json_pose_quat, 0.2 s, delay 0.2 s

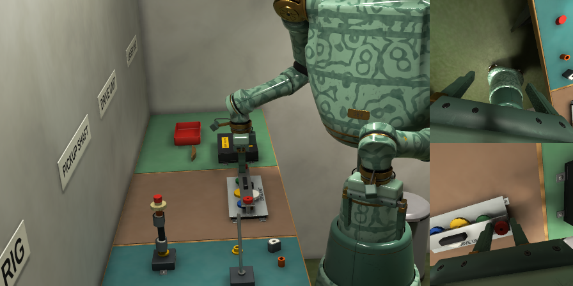R 122 -384 59, 1 0 -100, -85 -52 -1, 37. L 388 137 124, 0 0 -100, 0 -100 0, 110. Base. Camera 1497 507 808, -75 -54 -38, -57 82 -6
{"right": {"position": [0.122, -0.384, 0.059], "rotation": [0.005, -0.873, 0.488, -0.003], "gripper": 0.037}, "left": {"position": [0.388, 0.137, 0.124], "rotation": [0.000, 1.000, 0.000, -0.001], "gripper": 0.110}, "base": [0.000, 0.000, 0.000]}

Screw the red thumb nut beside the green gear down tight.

{"right": {"position": [0.119, -0.385, 0.059], "rotation": [0.003, -0.999, 0.032, -0.002]}, "left": {"position": [0.388, 0.136, 0.125]}}
